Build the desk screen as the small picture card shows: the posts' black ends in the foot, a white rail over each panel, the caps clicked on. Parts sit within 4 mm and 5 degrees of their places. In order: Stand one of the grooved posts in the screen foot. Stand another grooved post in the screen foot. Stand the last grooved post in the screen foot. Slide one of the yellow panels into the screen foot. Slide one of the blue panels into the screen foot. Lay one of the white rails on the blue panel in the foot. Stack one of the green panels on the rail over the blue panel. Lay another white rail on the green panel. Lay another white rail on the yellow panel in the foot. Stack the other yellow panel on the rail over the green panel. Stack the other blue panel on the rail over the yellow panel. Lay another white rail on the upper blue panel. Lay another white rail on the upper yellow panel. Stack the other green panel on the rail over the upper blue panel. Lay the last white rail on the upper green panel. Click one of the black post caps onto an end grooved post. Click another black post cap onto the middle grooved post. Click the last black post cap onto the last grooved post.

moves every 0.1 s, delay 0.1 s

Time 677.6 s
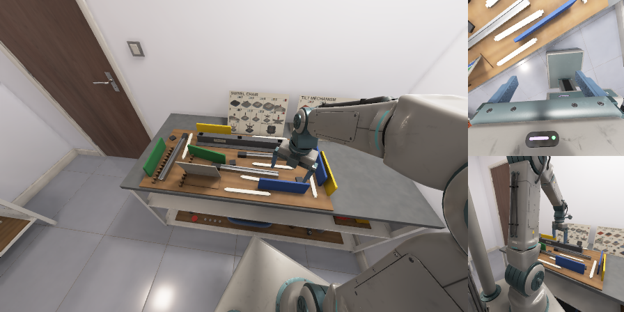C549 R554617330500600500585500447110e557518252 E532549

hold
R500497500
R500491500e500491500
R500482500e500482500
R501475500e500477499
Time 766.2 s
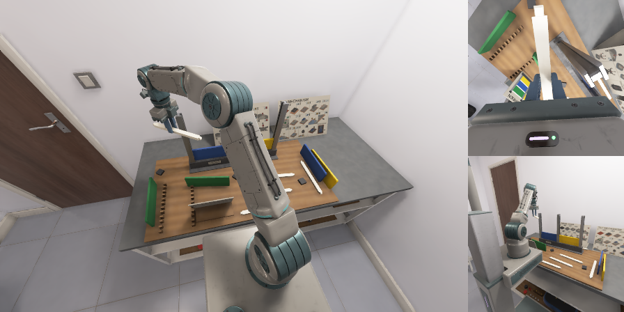C549 R438608385502600500530500595019e503545328 E489549

R536460522500483500500
R536466526500482500500
R535476529500482500500
R534487530500482500500
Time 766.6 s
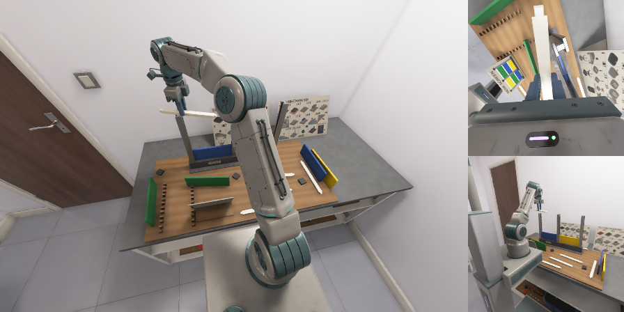C549 R452594395501600500505500600019e510544330 E489549

R531498529500483500500
R529507527500484500500
R522513521500487500500
R515516515500491500500
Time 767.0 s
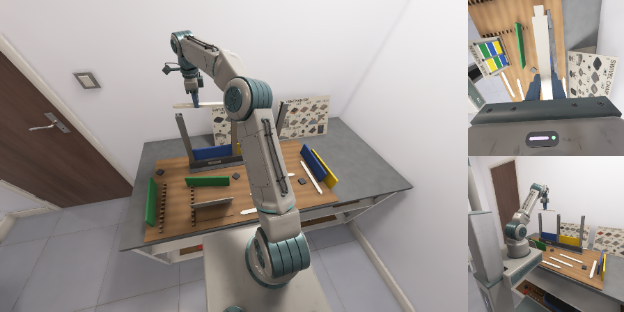C549 R463595406501600500483500598019e514548336 E489549

R508514507e509504506
R503511502
R501506500
R500502500
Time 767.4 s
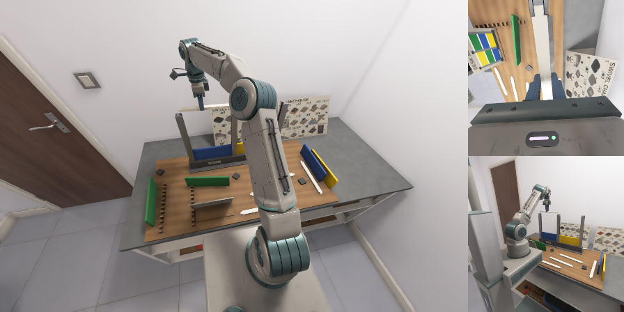C549 R465600408501600500479500598019e517549337 E489549

R500500500500499500500
R500500500
hold
hold
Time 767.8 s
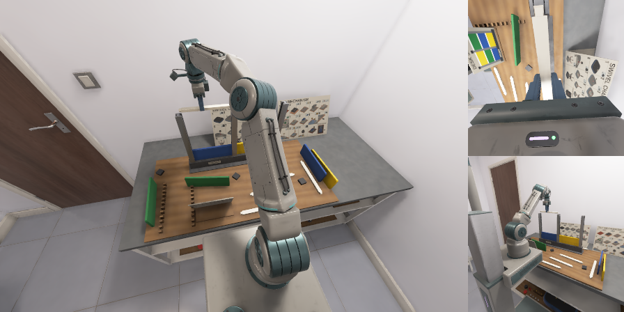C549 R465600408501600500478500598019e517550338 E489549

R500499500500501499500
R500499500500501498500
R500502499
R500505499501500498500
R501508500
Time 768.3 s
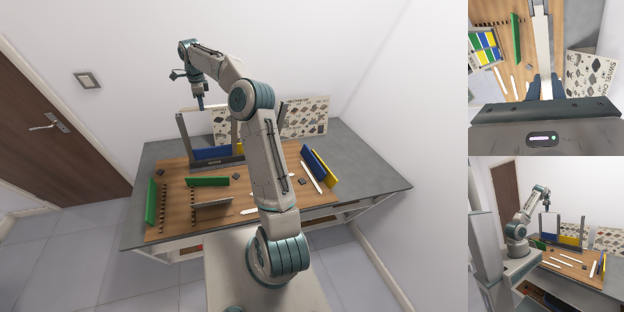C549 R465601408503600500479501598019e516550337 E489549

R500510500
R500511500
R500511500
R500513500
